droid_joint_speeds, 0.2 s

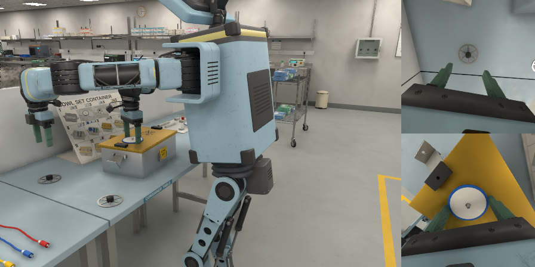R joints 100 -11 -105 83 91 -75 26, 345 139 136, 0 0 -100, 93 -38 0, 89. L joints 98 46 -99 67 94 -80 -77, 559 392 158, 0 -2 -100, -99 13 0, 70. Torso joints 508. Base. Camera -481 1047 510, 46 -84 -28, -88 -48 1

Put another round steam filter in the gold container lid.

[-0.01, 0.01, 0.01, -0.02, 0.02, 0.00, -0.03, 0.06, 0.00, 0.00, 0.00, -0.01, 0.00, 0.00, 0.00, 0.36, -0.001, 0.000, 0.000, 0.00]
